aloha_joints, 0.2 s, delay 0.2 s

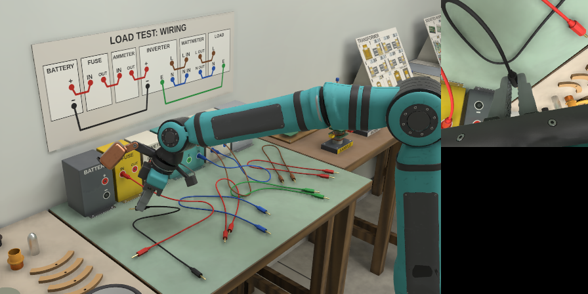R joints -6 4 104 14 46 -29, 773 119 77, 41 22 -88, -46 89 1, 11. Camera 106 1005 742, 40 -82 -42, -90 -44 0
[-0.112, 0.071, 1.824, 0.243, 0.804, -0.499, 0.10]

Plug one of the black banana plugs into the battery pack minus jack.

[-0.183, 0.163, 1.751, -0.313, 0.692, 0.541, 0.00]
